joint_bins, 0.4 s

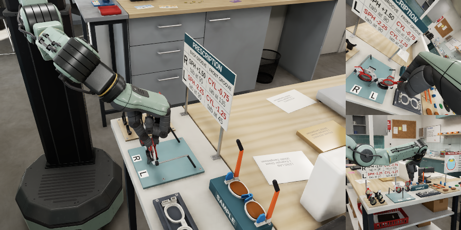R joints -22 53 48 39 -82 -72, 718 399 1048, 9 11 -99, -5 99 10, 0, tips 20 43 149, 23 61 150, 8 53 78, -13 50 69. Torso joints 732. Base. Camera 1283 338 1518, -81 15 -57, 17 99 3

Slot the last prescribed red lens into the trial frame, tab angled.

128 125 121 129 138 121 1 128 128 128 128 128 128 128 128 128 128 128 128 128 128 128 128
